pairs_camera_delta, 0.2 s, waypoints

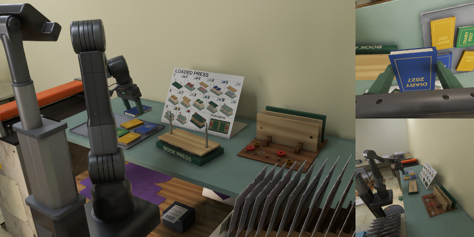R -191 -37 1603, 23 80 55, -74 -21 63, 73. Base. Camera 760, -7 -92 -39

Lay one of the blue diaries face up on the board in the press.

position x=+45 y=+0 z=-29 rotation rx=-0.2 ry=+1.1 rz=+0.0 grip=-10
